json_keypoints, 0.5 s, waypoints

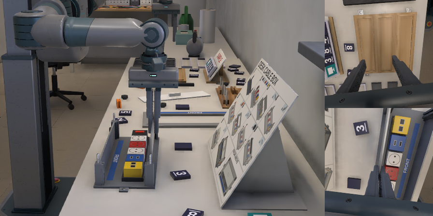R 443 -736 96, 0 0 -100, -100 -1 0, 4. L 445 337 178, 0 0 -100, -99 -11 0, 70. Base. Camera 510 -2032 533, -3 96 -28, 100 3 0
{"right": {"points": [443.8, -736.4, 216.2, 455.3, -736.3, 96.2, 431.6, -736.6, 96.2]}, "left": {"points": [445.0, 336.6, 298.1, 400.2, 331.7, 178.1, 489.6, 341.4, 178.0]}, "base": [0.0, 0.0, 0.000]}

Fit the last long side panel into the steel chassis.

{"right": {"points": [443.3, -734.7, 206.2, 453.3, -734.2, 86.2, 433.3, -734.6, 86.2]}, "left": {"points": [444.6, 337.0, 298.0, 399.9, 332.7, 178.0, 489.5, 341.3, 178.0]}, "base": [0.0, 0.3, 0.000]}
